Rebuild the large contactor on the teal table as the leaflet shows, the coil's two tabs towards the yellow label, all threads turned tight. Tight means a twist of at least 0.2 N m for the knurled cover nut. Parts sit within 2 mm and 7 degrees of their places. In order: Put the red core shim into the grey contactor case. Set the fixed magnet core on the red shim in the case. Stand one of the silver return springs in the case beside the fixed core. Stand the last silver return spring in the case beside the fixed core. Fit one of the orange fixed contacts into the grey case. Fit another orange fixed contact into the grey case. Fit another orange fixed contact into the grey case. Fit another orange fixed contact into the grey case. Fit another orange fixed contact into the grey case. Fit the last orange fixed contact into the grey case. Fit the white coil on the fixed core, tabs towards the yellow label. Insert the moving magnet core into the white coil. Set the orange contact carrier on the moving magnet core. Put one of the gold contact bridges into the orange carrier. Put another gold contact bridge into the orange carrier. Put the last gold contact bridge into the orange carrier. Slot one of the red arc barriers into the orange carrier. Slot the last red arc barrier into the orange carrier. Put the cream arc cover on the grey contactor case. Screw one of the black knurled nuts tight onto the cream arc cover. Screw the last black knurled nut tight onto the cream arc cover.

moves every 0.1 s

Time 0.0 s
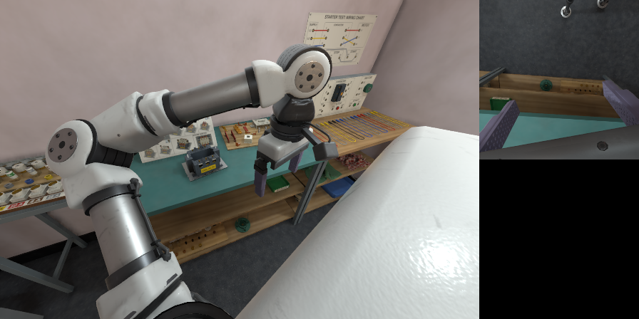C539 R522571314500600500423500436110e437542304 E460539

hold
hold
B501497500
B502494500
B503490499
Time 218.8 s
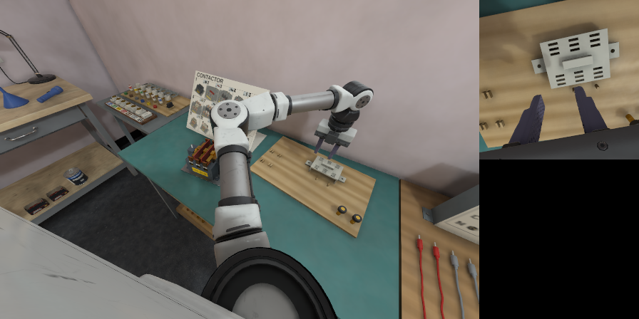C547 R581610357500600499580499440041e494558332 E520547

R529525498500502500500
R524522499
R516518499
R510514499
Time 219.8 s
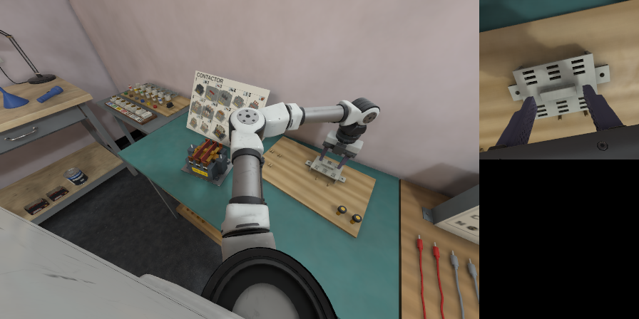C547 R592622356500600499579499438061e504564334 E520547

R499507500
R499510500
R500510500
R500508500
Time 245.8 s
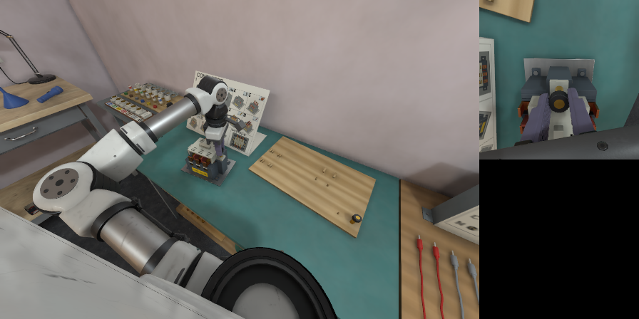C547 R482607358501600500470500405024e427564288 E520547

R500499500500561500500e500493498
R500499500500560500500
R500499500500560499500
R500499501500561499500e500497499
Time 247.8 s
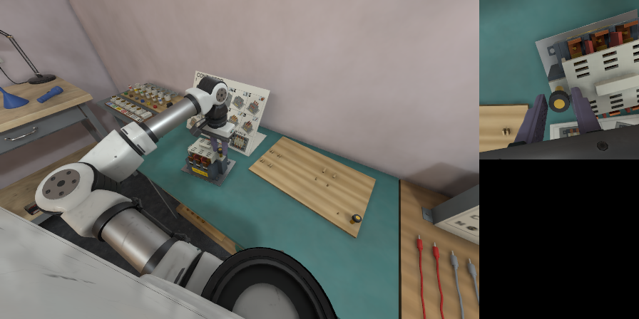C547 R481607358500600499412501548033e427565289 E520547

R501500500500480500500
R501499501500456500500
R500499500500443500500
R500499500500440500500
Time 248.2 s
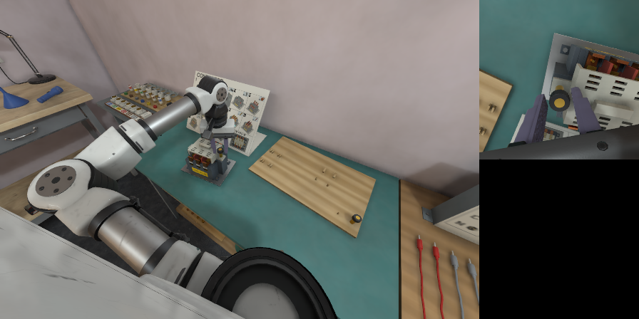C547 R482607358501600499401501487033e427562288 E520547

R500500500500439500500
R500500500500439500500
R500500500500440500500
R499500500500440500500
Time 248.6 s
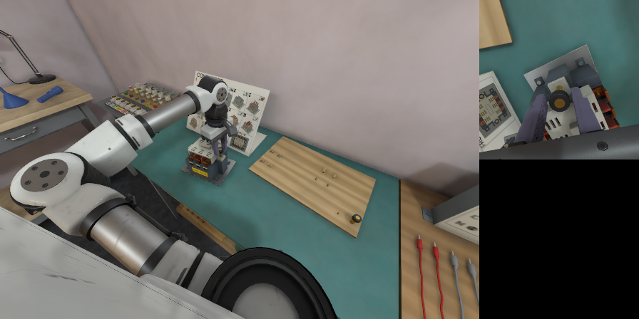C547 R482607359501600500439500421033e428557287 E520547

R499500500500439500500e503482495
R500500500500439500500
R500500499500440500500
R500500500500440500500e502493499
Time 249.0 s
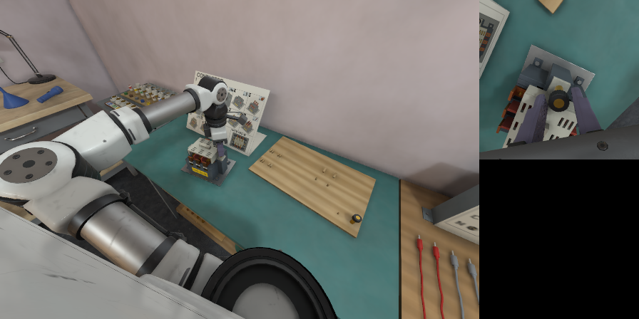C547 R482607358501600500533500406033e429550285 E520547

R500500500500439500500e500498499
R500500500500439500500e500499500
R500500500499440500500e499502500
R500500500500440500500
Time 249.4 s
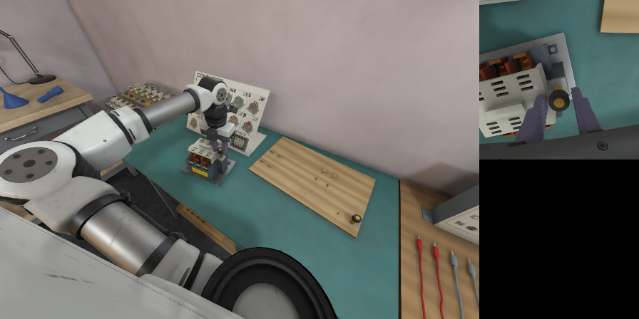C547 R482607359501600499594499466033e429549285 E520547

R500500500500439500500e500500500
R500499500500439500500e500500500
R500500500500440500500e500502501
R500500500499440500500e500501500
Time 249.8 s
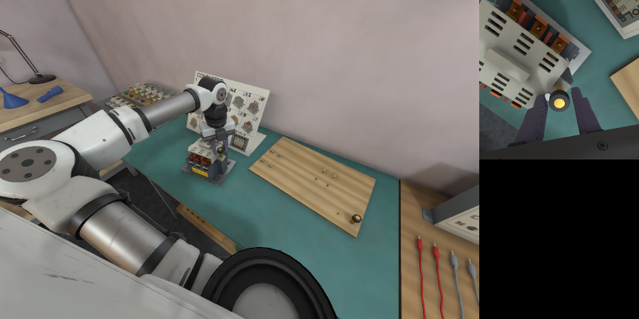C547 R482607358501600500586499551033e429549285 E520547

R500500500500439500500e500499499
R500500500500439501500e499502500
R500500500500440501500
R500500500499440500500e500500500
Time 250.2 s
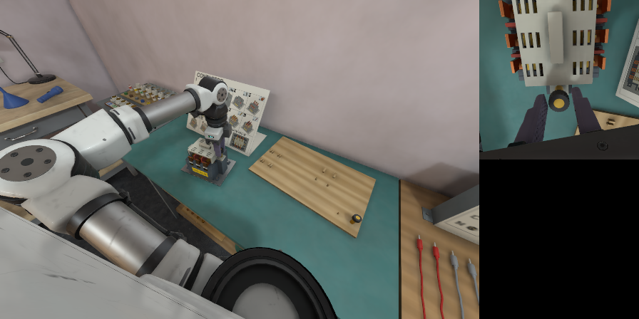C547 R482607358500600500514500599033e430548285 E520547

R500500500499439500500e500501501
R500500500500441500500
R500500500500460500500
R500500500500483500500
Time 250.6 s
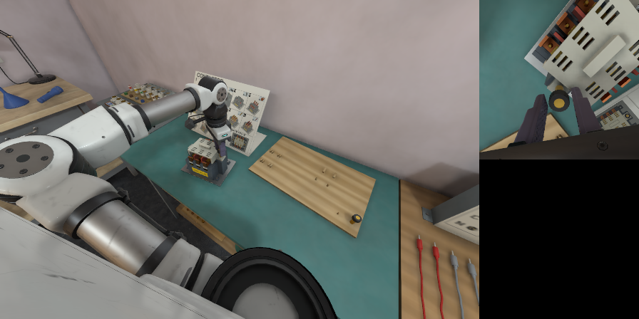C547 R482607359501600500448501586033e430546284 E520547

hold
R500500500
R500500499500500500480
hold
R500500500
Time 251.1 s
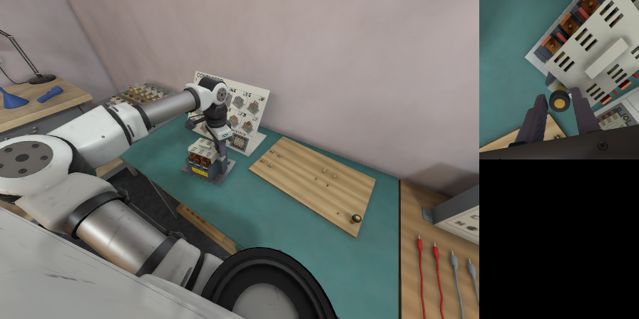C547 R482607358501600500447501585025e430546284 E520547

hold
R500500500500502500500
R500500500500520500500
R500500500500543500500
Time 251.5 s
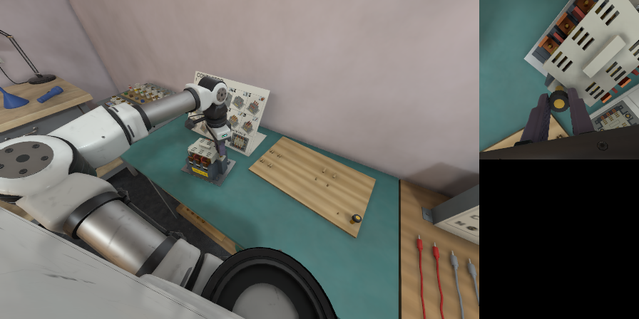C547 R482607358501600500457501590024e430547284 E520547

R501500500500557500500e495520505
R501500500500560500500
R501500500500561499500
R501500500500561499500
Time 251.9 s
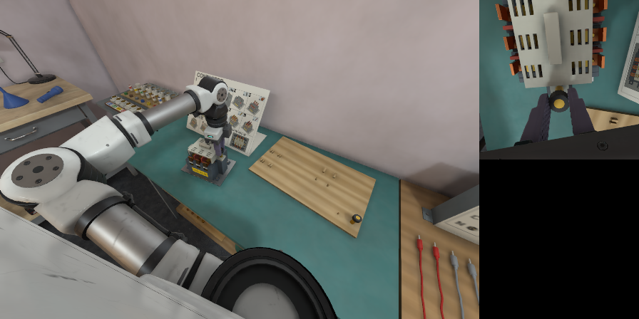C547 R482607358500600499540500592024e428554286 E520547

R501500500500561499500
R501499500500560499500
R501499500500560499500
R501499500501561499500e498517503
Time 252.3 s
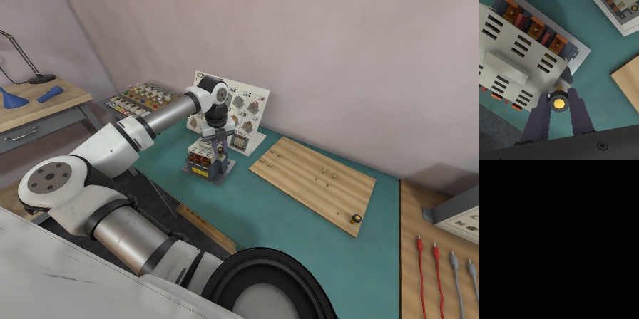C547 R482607358500600499592500538024e428560287 E520547

R501499500501561499500
R501499500500561499500e499507501
R501499499500560499500e500496499
R501499500500560499500
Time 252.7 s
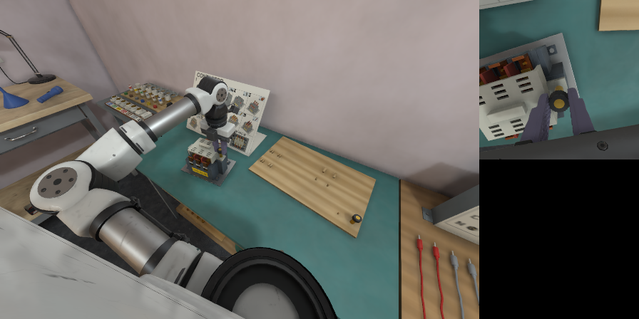C547 R482607359501600500582499443024e427563288 E520547

R501499500500561500500
R500499500500561500500e500500500
R500499500500561500500e500494498
R500499500500560500500
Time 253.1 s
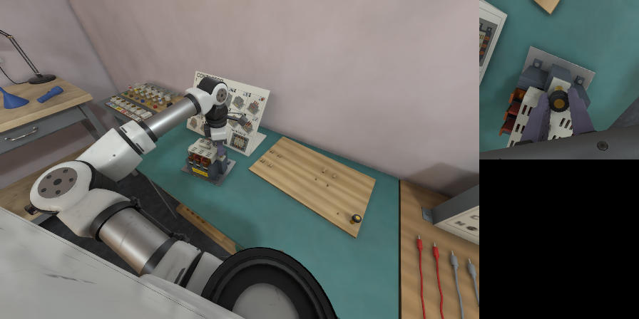C547 R482607358501600500507500400024e427563288 E520547

R500499500500560500500e500504501
R500499500500561499500e500495498
R500499500500561499500
R500499500500561500500
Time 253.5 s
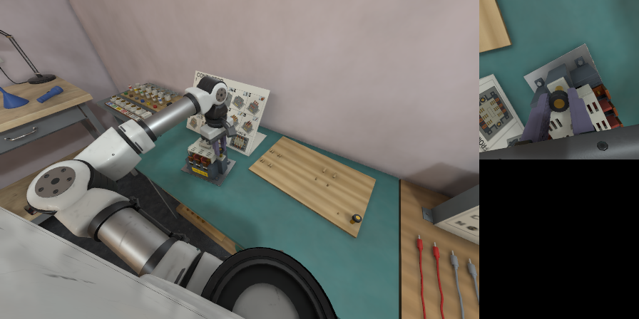C547 R482607358501600499427500431024e427563288 E520547

R501499501501561500500e501501502
R501499501501560500500e500493498
R501499501501560500500
R501499501500559499500
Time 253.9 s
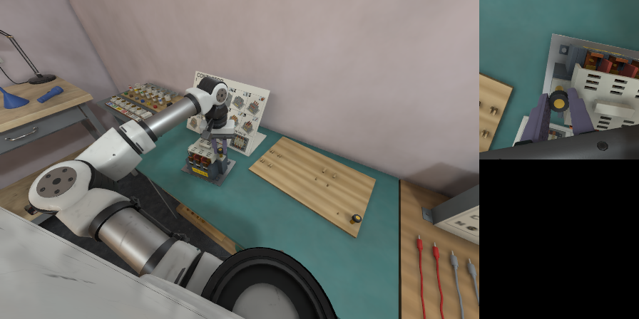C547 R482607358500600499401501513024e427564288 E520547

R501499501500541499500
R501499501501518500500
hold
hold
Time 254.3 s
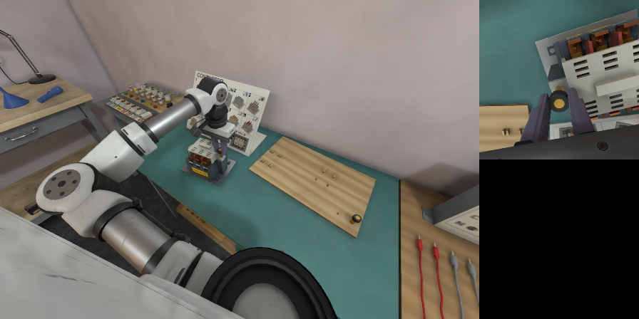C547 R482607358500600499412501548024e427566289 E520547

R500500500500500500500
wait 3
R500500500500500500510
R500500500500500500509
hold
hold
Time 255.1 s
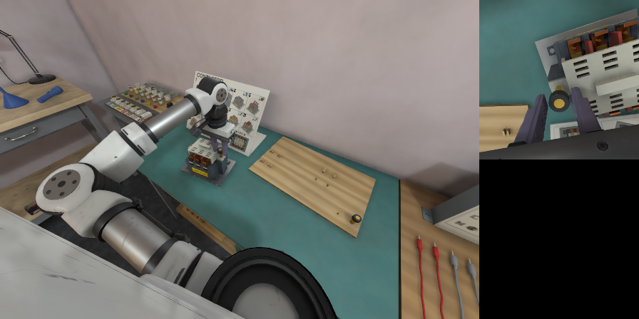C547 R481607358500600499413501549033e427566289 E520547

R500500500500499500500
R501500500500483500500
R501499500500460500500
R500499500500445500500
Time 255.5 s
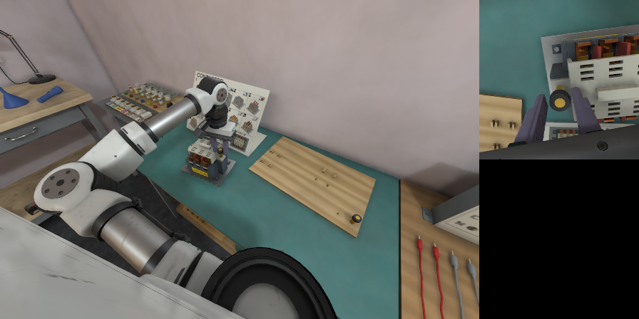C547 R482607358501600499403501523033e427564288 E520547

R499499500500440500500
R500500500500439500500
R500500500500440500500
R500500500500440500500
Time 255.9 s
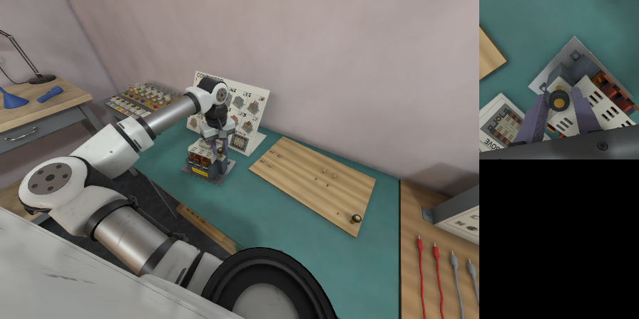C547 R482607358501600500414500449033e427559287 E520547

R500500500500439500500
R500500500500439500500e503482496
R500500500500440500500
R499500500500440500500
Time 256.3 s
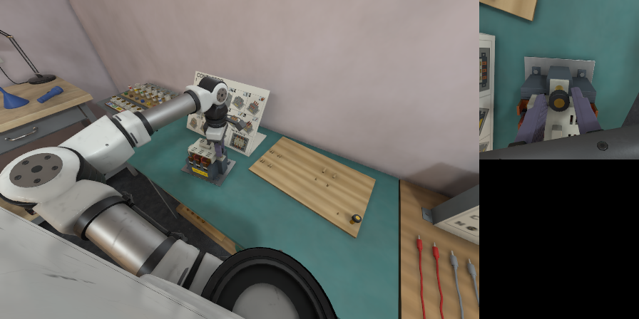C547 R482607359501600500496500400033e429552285 E520547

R500500500500439500500
R500499500500439500500e501496499
R500499500500439500500
R500500500500440500500e499504500
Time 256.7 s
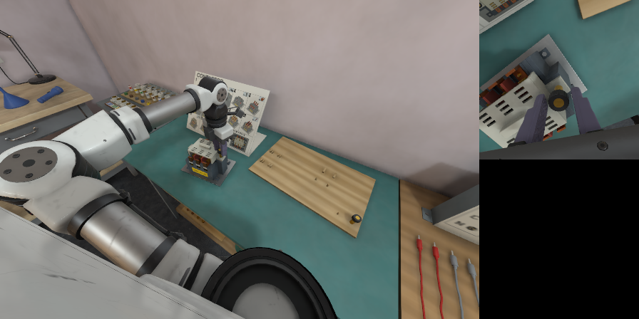C547 R482607359501600500575499434033e430548285 E520547

R500500500500440500500e499503500
R500501500500439500500e499504501
R500500500500439500500e500500500
R500500500500440500500
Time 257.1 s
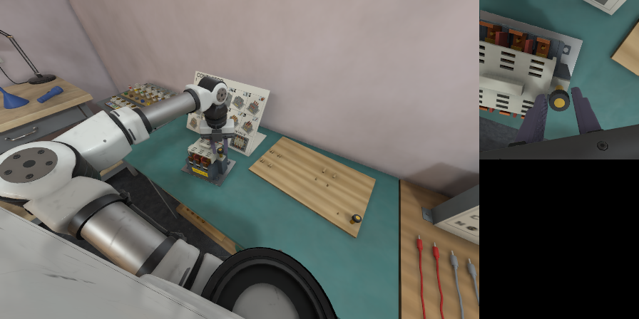C547 R482607359501600500599499517033e429549285 E520547

R500500500500440500500e500500500
R500500500499439500500
R500500500499439500500e499504501
R500499500500439501500e499502500
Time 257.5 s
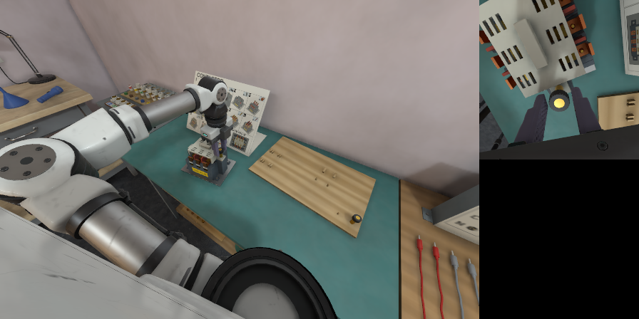C547 R482607359501600499549500587033e430549285 E520547

R500500500500440500500e499502500
R500500500500440500500e500500500
R500500500500440500500
R500500500500455500500
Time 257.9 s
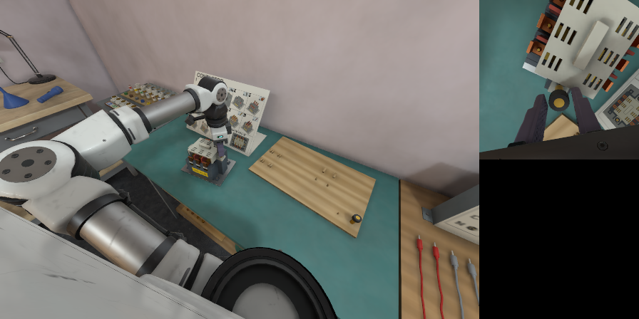C547 R482607359501600500464500593033e430548284 E520547

R499500500500478500500
hold
R500500500
R501500500500500500479
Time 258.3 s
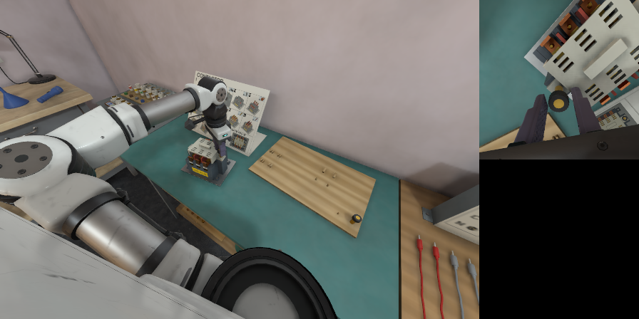C547 R482607359501600500447501585033e430546284 E520547

hold
R500500500
hold
hold
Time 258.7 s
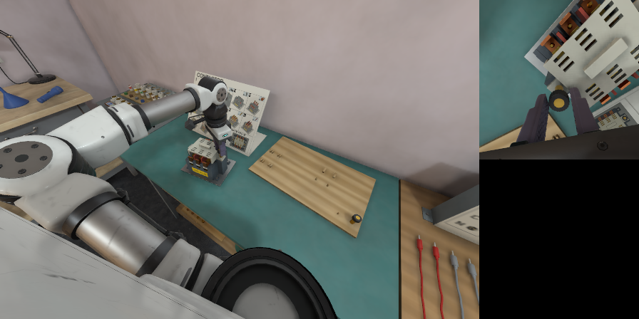C547 R482607359501600500447500584029e430546284 E520547

hold
R500500500500501500500
R500500500500516500500e498508502
R500500500500539500500
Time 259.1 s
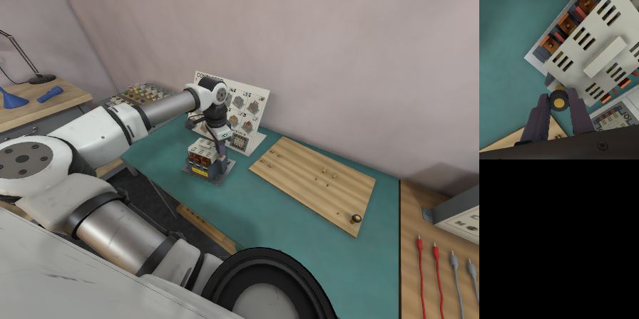C547 R482607359501600500454500589024e430547284 E520547

R500500500500555500500
R500500500500560500500
R500500500500561500500
R501500500500561500500e496519504
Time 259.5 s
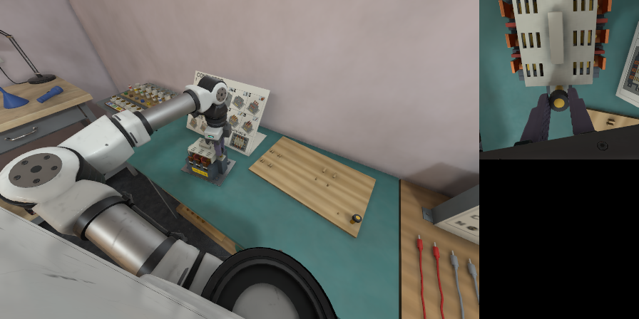C547 R482607358501600500525500597024e428554286 E520547

R501500500500560500500
R501500500500560499500
R501499500500561499500
R501499500500561499500
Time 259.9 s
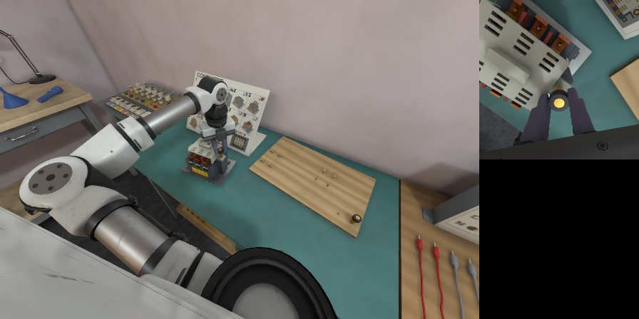C547 R482607358501600499595500532024e427560287 E520547

R501499500500561499500
R501499500501561499500
R501499500501560499500e499499498
R501499500500560499500
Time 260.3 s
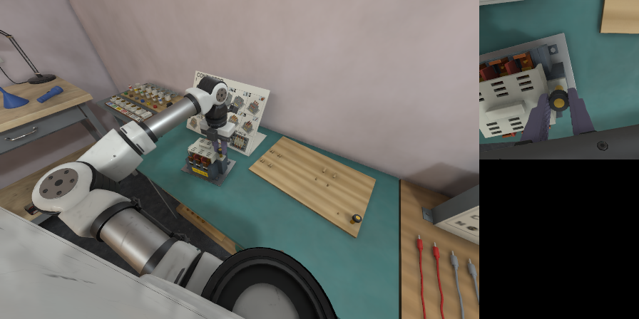C547 R482607358501600500585499447024e427564288 E520547

R501499500500561500500
R500499500500561500500e500497499
R500499500500561500500e500494498
R500499500500561500500
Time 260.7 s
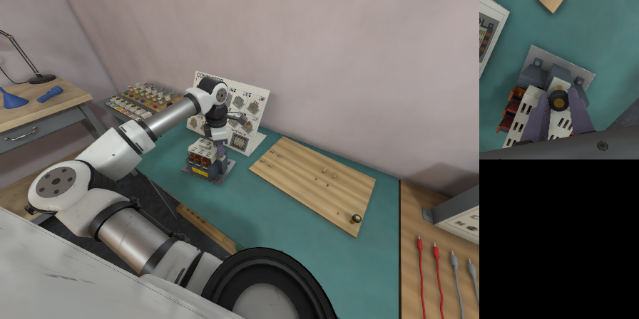C547 R482607358501600500512500401024e427563288 E520547

R501499500500561500500
R501499500500560499500e500496499
R501499500500560499500
R500499500500561500500
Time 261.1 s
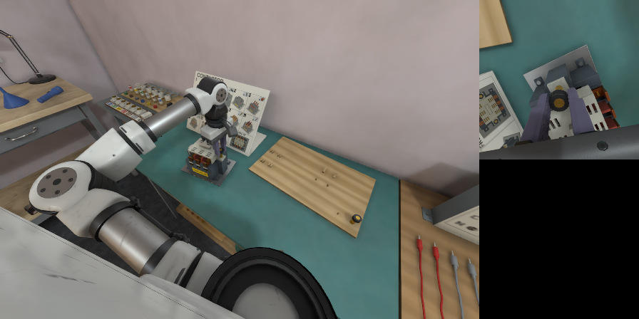C547 R482607358501600500439500421024e427564288 E520547

R501499500500561500500e500503501
R501499500501561500500e500491497
R501499500501561500500
R501499500500560500500
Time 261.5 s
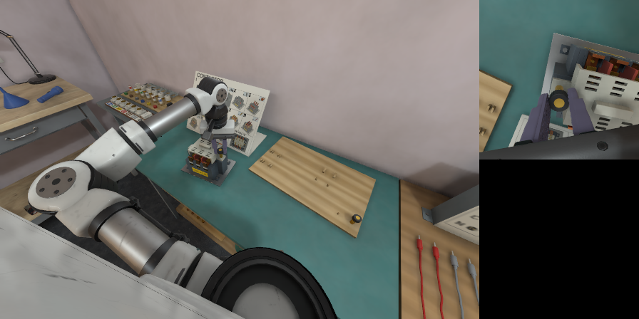C547 R482607358501600500400501509024e427564288 E520547

R501499500500545500500
R501499500500522499500
hold
hold
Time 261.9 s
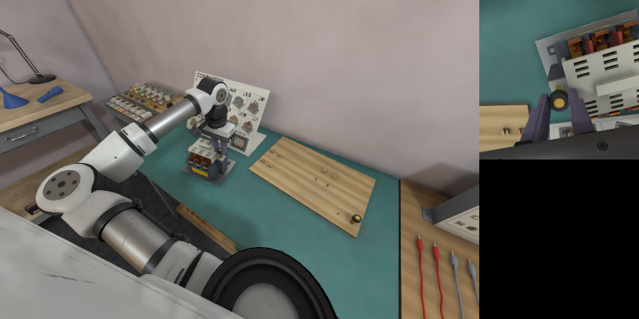C547 R482607358501600500412501548024e427566288 E520547

R501499500500499500510
R501499500500499500508
hold
hold
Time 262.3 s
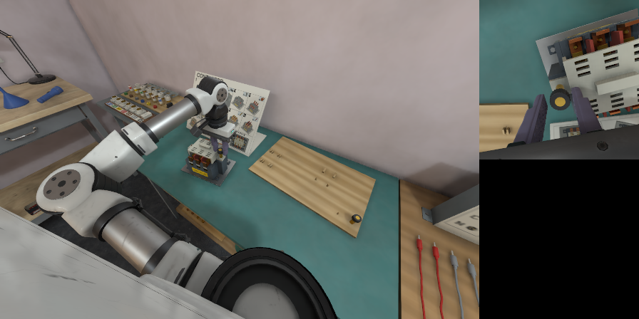C547 R482607358501600500412501548032e427566289 E520547

hold
R499500500500484500500
R500500500500460500500
R500500500500445500500
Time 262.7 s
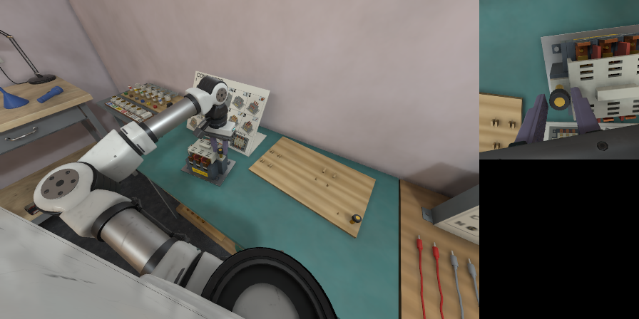C547 R482607358501600500403501523032e427564288 E520547

R500500500500440500500
R500500500500439500500
R500500500500439500500
R500500500500439500500
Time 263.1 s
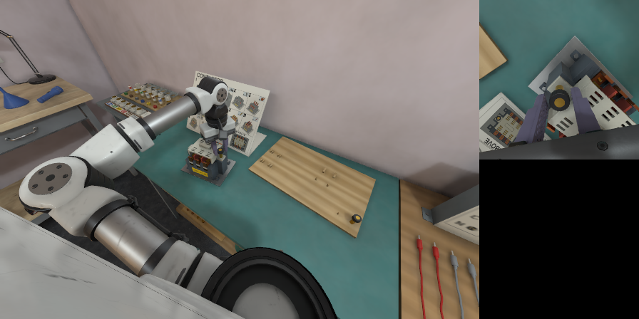C547 R482607359501600500421500439032e427559287 E520547

R499500500500439500500e503482496
R499500500500439500500
R500499499500438499500
R500500499500438500500
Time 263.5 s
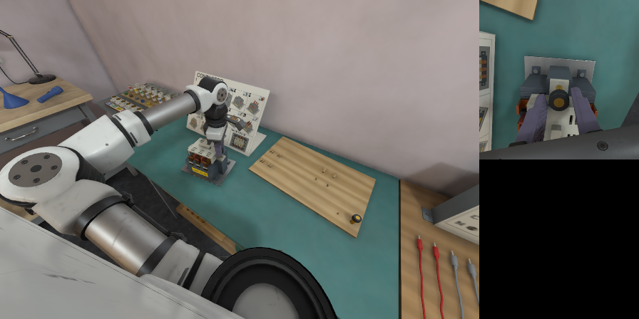C547 R482607358501600500498500400032e429552285 E520547

R500500500500439500500e503490498
R500500501500439500500e501498500
R500500500500439500500
R500500500500439500500e500499500
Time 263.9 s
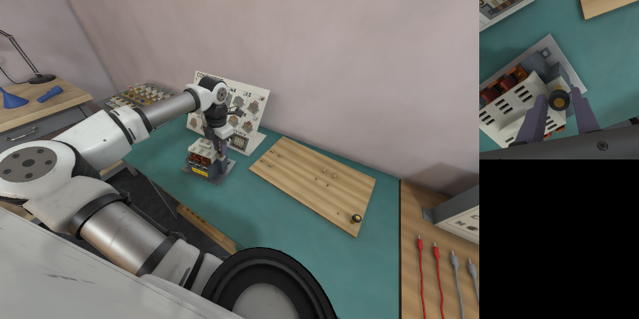C547 R482607358501600500577499436032e430548285 E520547

R500499500500439500500e500500500
R500500500500439500500e499503500
R500500500500439500500e500500500
R500500500500439500500e500499500
